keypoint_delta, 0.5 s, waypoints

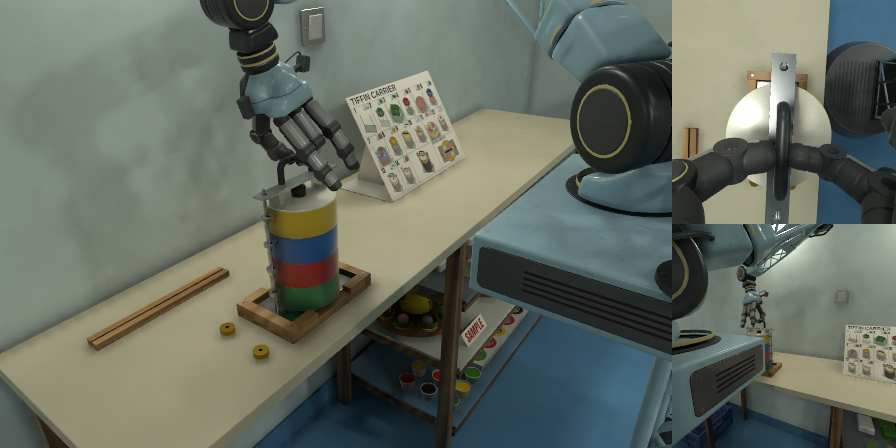R -80 308 858, 22 96 19, 78 -6 -63, 6, tips 0 -17 157, 30 95 176, 0 12 159, -30 103 174. Base. Camera 592, -2 45 89, 100 4 0

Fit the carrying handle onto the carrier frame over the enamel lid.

R500504499506500497496501505t500508496i500500500m500487493r500505497 B500500500
